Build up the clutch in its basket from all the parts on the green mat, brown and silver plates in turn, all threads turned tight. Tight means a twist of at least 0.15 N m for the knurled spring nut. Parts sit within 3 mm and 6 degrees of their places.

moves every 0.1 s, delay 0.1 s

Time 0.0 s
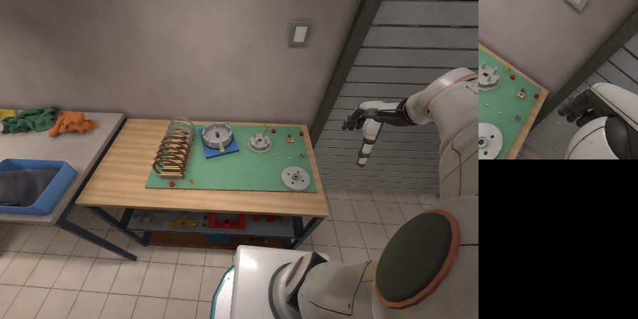C551 R591616362500600500509500600136t521485675i530648677m506649678r482650673l460647646e529531250 E505552

hold
B499504501
B498515503
B496530505
B494543508
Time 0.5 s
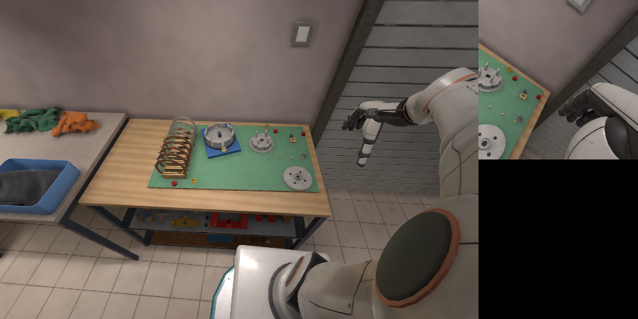C551 R586616363499600500508500600136t521485675i530648677m506649678r482650673l460647646e524531250 E505552

B492551510
B491557511
B492557511
B492554510
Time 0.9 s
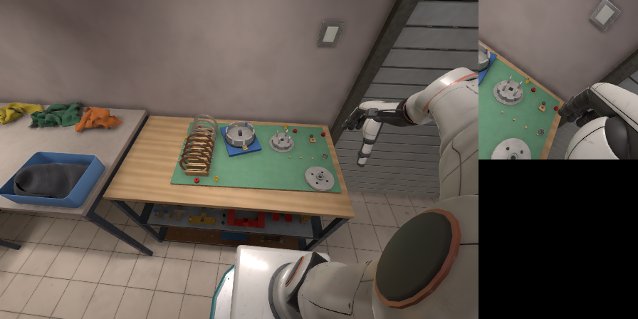C552 R593615361500600500508500600136t521485675i530648677m506649678r482650673l460647646e536530248 E505552

B493546508
B495535507
B497520504
hold
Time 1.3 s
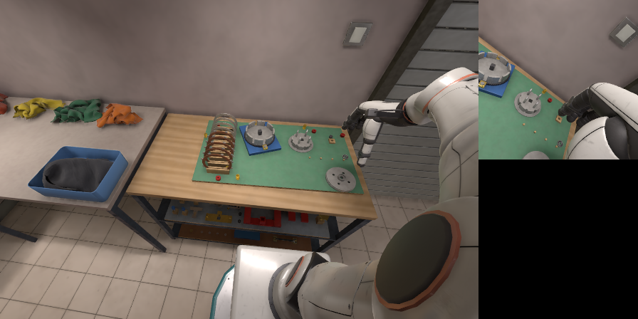C551 R594614363501600500509500600136t521485675i530648677m506649678r482650673l460647646e534529251 E505552

hold
hold
hold
hold
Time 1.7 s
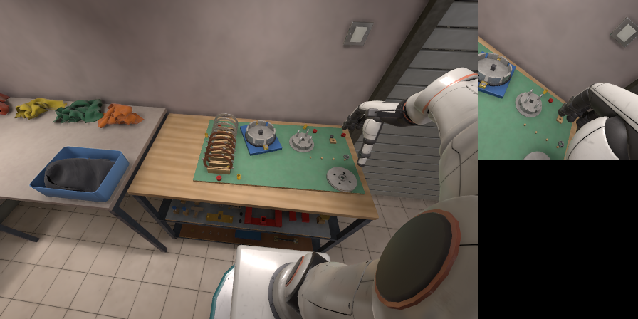C551 R595615363500600500509500600136t521485675i530648677m506649678r482650673l460647646e533530251 E505552

hold
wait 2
Ri499500500m500496500
Ri497500500m500472496r500482502l500495503
Ri494500500m501433475r500445491l503462510
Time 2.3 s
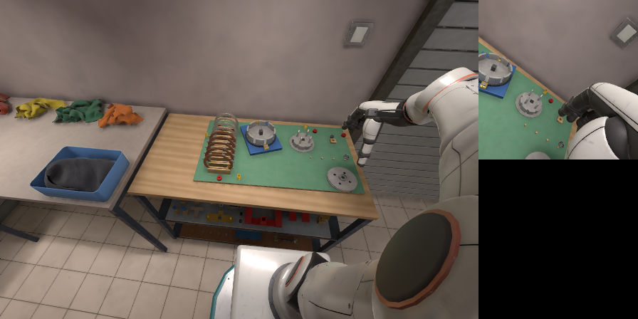C552 R599615361500600500508500600136t521485675i529648677m506645678r482649673l460647646e539530248 E505552

Ri493500499m502424442r502415453l509421491
Rm503451438r504433429l510419449
Rm502483459r502473441l505455435
Rr501496474l500492457
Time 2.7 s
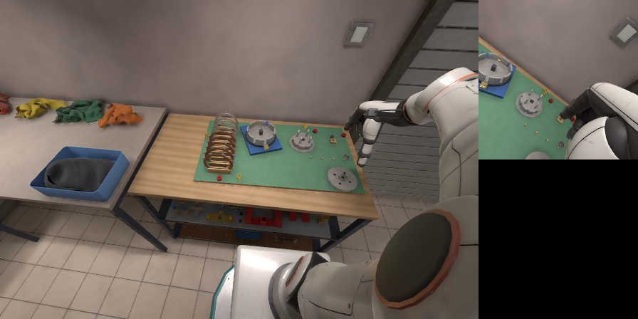C552 R599615361500600500509500600098t521484675i522644678m508563615r485557613l470555616e539530248 E505552

Rm500499495l499503485
Rt500501500i500501500m500500498r501500494l501501493
R499499504500501500500t500506501i500495500
R499498509500502500500t500511501i500490500r500500496
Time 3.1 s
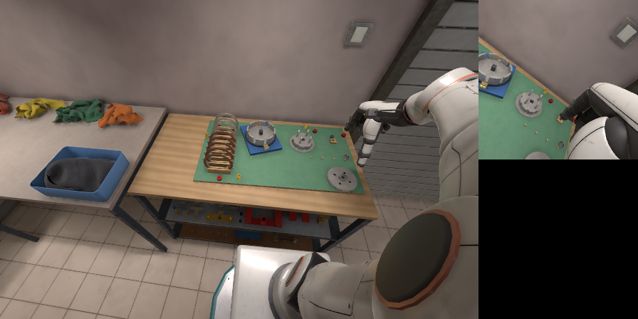C552 R599615361500600500509500600096t522485675i522643678m509562606r486557596l469556586e539530248 E505552

R498497518500505500500t500515501i500488500
R497496527500507500500t500513501i500491500
R495495535500509500500t500505500
R494494541501511500500t500505500
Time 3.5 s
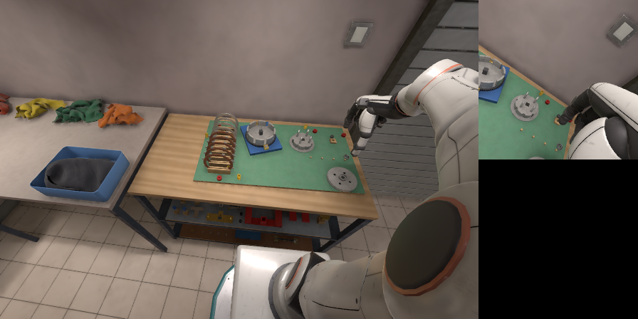C552 R598614368500600499515501599074t522501677i522630678m509562606r486557594l470555585e542530251 E505552

R493493544501511499500t500505500i500495500m500500499r500500499l500500499
R493493545501511499500t499500500i499500500m500501500r500501500l501500500
R494493545501512499500t499500500m500501500r500501500
R494493544501512500500i500502500m500500501
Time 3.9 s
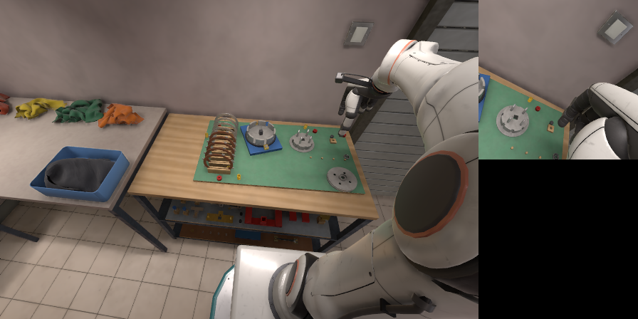C552 R595612390500600499534501594068t521505677i521627678m509562605r486557594l470555584e549530265 E505552

R493493545501511500500t500501500m500499500
R494493544501511499500
R494493544501512499500
R494493544502512499500
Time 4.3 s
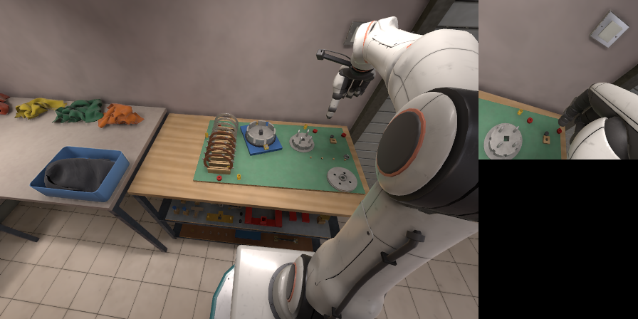C552 R592609410499600499550502586068t521505677i522627678m509562606r486557594l470555585e553534282 E505552

R494494540502510499500
R495494535501508500500
R496495526501507500500
R497497516501505499500
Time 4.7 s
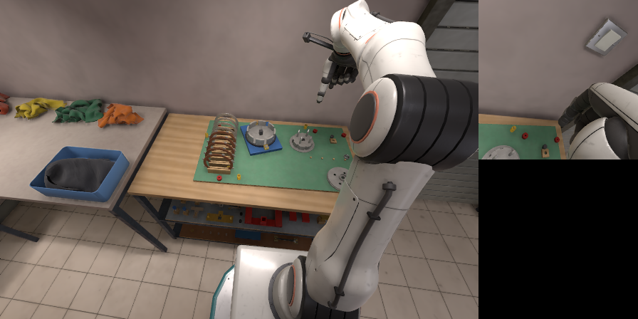C551 R586608425499600499563501577068t521505677i522628678m509561605r486557594l470555585e550541296 E505552

R499497507
hold
hold
hold
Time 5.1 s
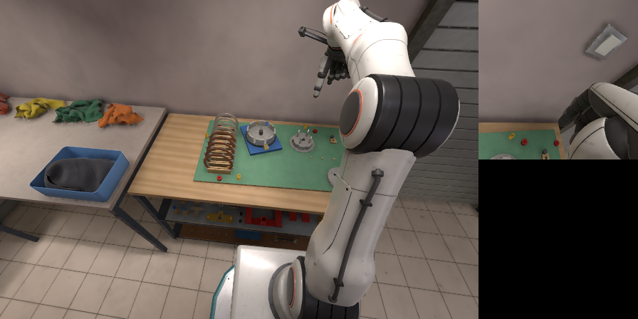C551 R586607428500600500566500575068t521505677i522627678m509561605r486557594l470555585e550542297 E505552

hold
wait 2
R500498498
hold
hold
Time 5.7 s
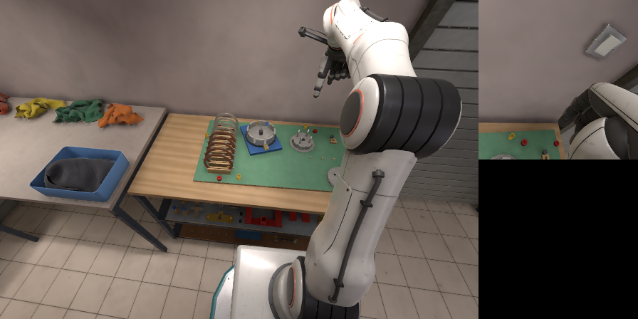C551 R586607428500600500566500575068t521505677i522627678m509561605r486557594l470555585e550542297 E505552

hold
R501500499
R501503499e500504501
R500507499e500509501
R500512499e500514501
R500516499e500518501
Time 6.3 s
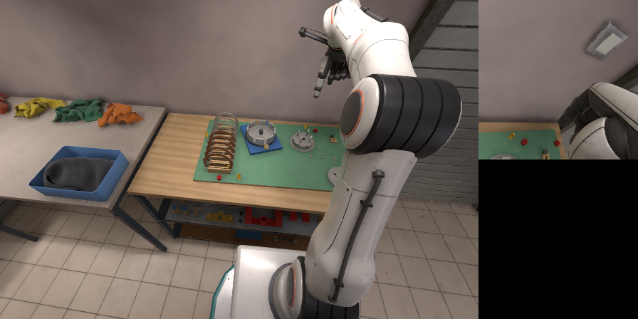C551 R586608428500600500566500575068t521505677i522627678m509561605r486557594l470555585e550544297 E505552

R500521499e500520501
R500525499e500521500
R500523499e500521500
R500521498e500521500
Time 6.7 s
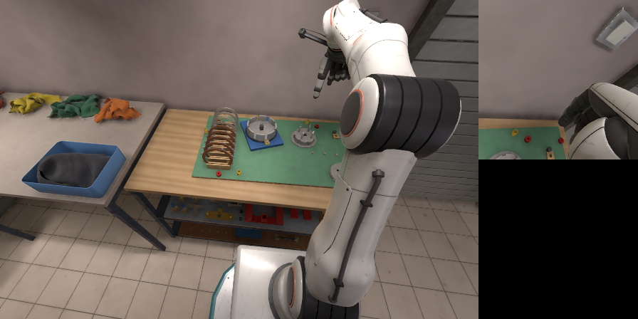C552 R586608430500600500565500576068t521505677i522627678m509561605r486557594l470555585e551543299 E505552

R500519498e500521500
R500520499e500521501
R500520499e500521501
R500521499e500521501
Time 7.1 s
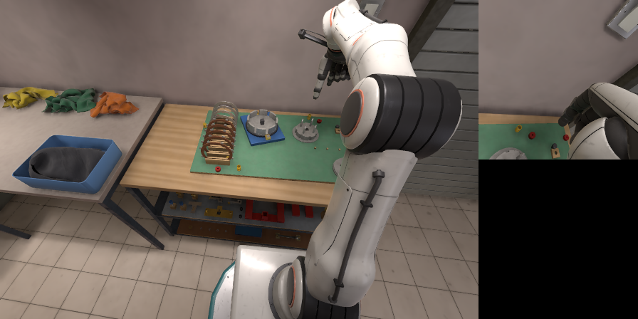C552 R585612429500600500565500576068t521505677i522627678m509561605r486557594l470555585e549546298 E505552

R500519499e500521501
R500519499e500521501
R500520499e500521501
R500519499e500521501
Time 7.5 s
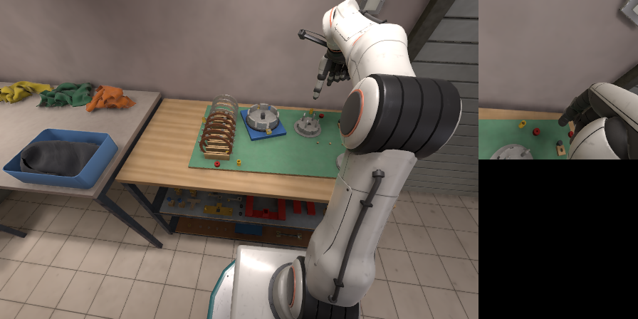C552 R585613428500600500565500576068t521505677i522627678m509561605r486557594l470555585e549548297 E505552

R500518499e500521501
R500519499e500521501
R500521499e500521501
R500520499e500521501
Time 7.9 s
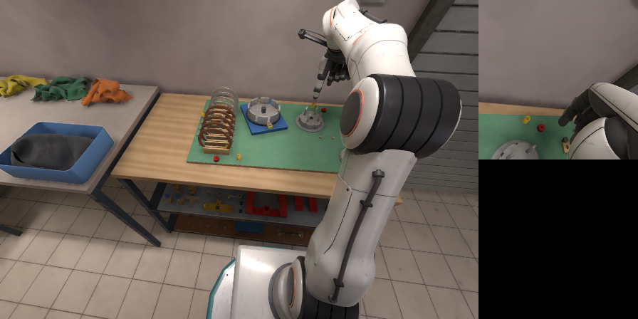C552 R585609429500600500565500576068t521505677i522627678m509561605r486557594l470555585e549544298 E505552

R500519499e500521500
R500519499e500521500
R500520499e500521501
R500518499e500520501
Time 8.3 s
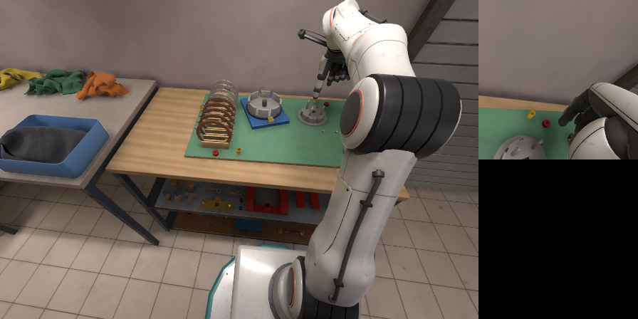C552 R585609429500600500565500576068t521505677i522627678m509561605r486557594l470555585e550542298 E505552

R500517499e500520501
R500513499e500520500
R500508499e500514500
hold
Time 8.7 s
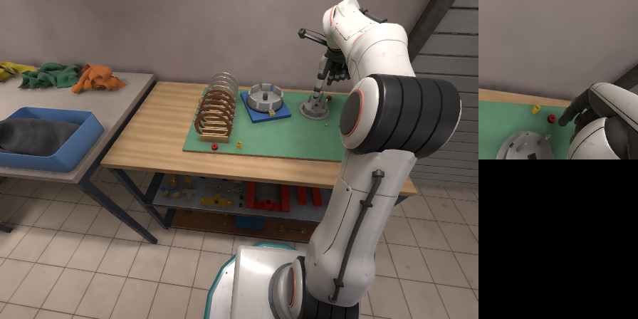C552 R581608431500600500564500577068t521505677i522627678m509561605r486557594l470555585e547543299 E505552

hold
hold
hold
hold
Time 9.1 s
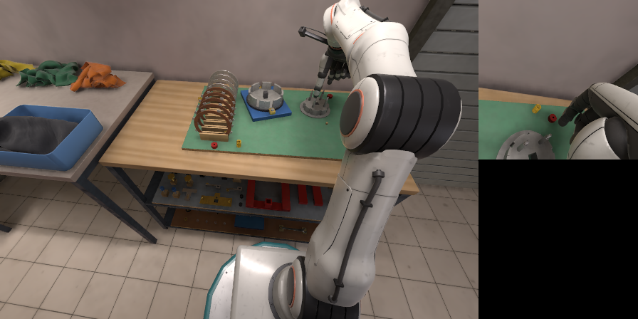C552 R585602433500600500566500575068t521505677i522627678m509561605r486557594l470555585e548536303 E505552

R500502499
R500504500
R500507501
R500510501
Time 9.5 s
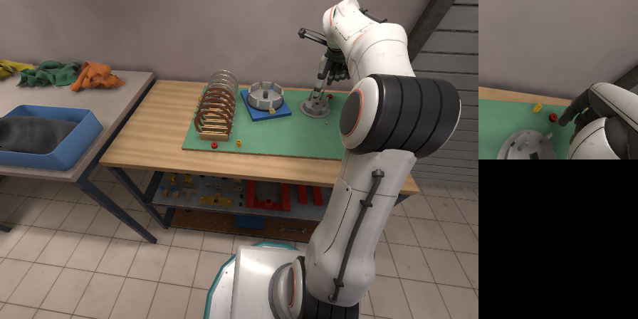C552 R585603434500600500566500575068t521505677i522628678m509561605r486557594l470555585e549536303 E505552

R499513501
R499514500
R500514500
R500513499
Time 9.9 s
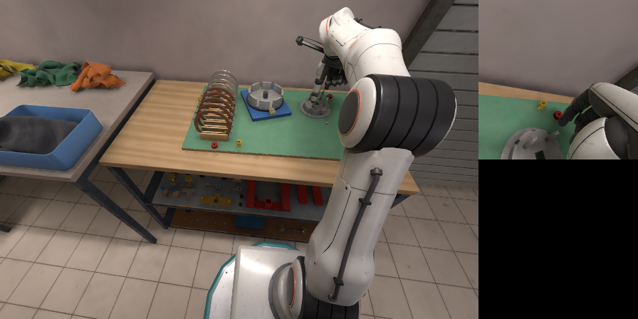C552 R585610434500600500566500575068t521505677i522627678m509561605r486557594l470555585e549537304 E505552

R500512499
R500510499
R500507499
R500504499
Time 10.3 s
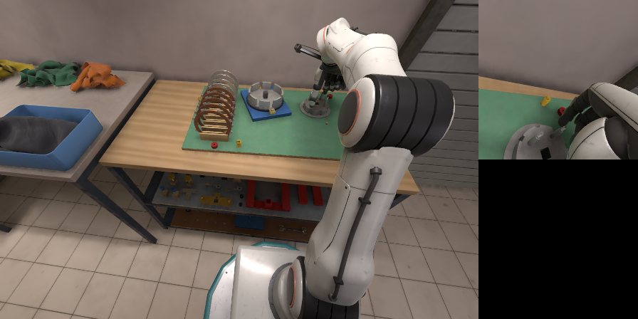C552 R585615434500600500566500575068t521505677i522627678m509561605r486557594l470555585e549537304 E505552

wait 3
Rt501504500i500496500
hold
Rt500504500i500496500
Rt500504500i500496500
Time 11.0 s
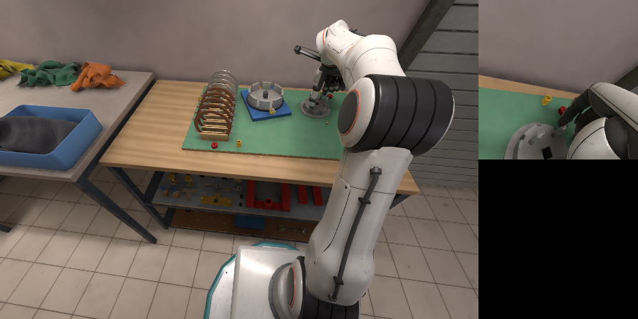C552 R585615434500600500566500575063t522509677i522624678m509561605r486557594l470555585e549537304 E505552

Ri500496500
Rt500503500i500496500
Rt500504500i500496500
Ri500496500
Rt500504500i500496500
Rt500504500i500496500
Rt500504500i500501500
Rt500506500i500494500m500500499r500500499l500500499
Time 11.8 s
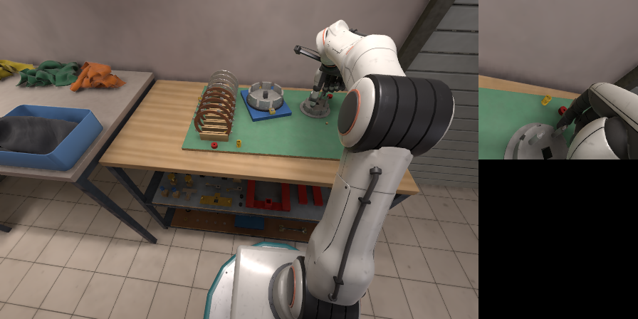C552 R585615434500600500566500575051t521517677i521616678m509561605r486557594l470555584e549537304 E505552

Rt501520498i502479498m500500496r500500496l500501497
Rt502533495i503465494m500499495l501500496
Rt502537493i503462492m500500495r500500496l501501496
Rt503539492i504461491m500500495r500500496l501501496
Rm500500496r500500496
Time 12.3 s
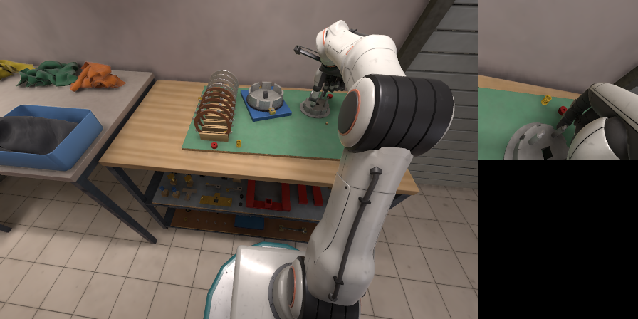C552 R585615434500600500566500575048t521519677i521614678m509561599r486557588l470557579e549537304 E505552

Rt503539492m500500496r500501496l500501497
Rm500500496r500501496l500501497
R500497499m500500496r500501496l500501497
R500493499m500501496r499501496l500501497
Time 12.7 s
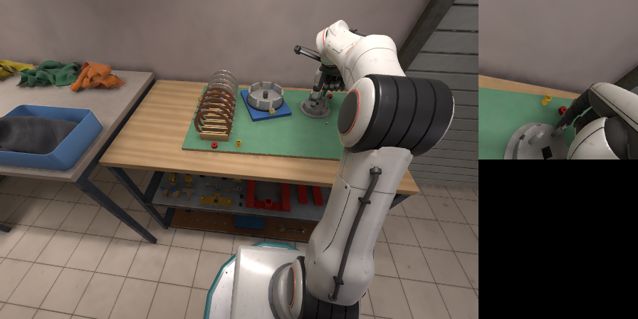C552 R585615434500600500566500575048t522519677i522614678m509561593r486558583l470558575e549537304 E505552

R499483500
R497472500m500502498r499502498l500501498
R493464500500499500500
R488458501
